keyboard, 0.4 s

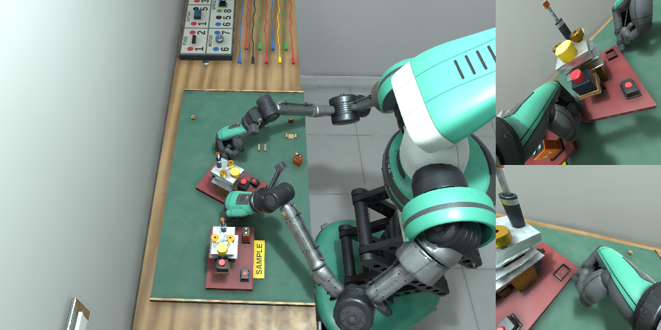R -76 1132 801, -13 91 -39, -97 -3 25, 0, tips 21 44 80, 18 43 123, 7 44 74, -10 40 66, -22 39 60. L -32 1130 610, -5 100 5, 96 6 -29, 0, tips 21 -44 80, 17 -50 125, 6 -44 75, -10 -40 66, -22 -38 60. Base. Camera 1157, 0 82 57, 100 0 0

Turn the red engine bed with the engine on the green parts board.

R> a11 s3 q6 index 0 2 0 L> d8 w3 q6 index 0 1 1
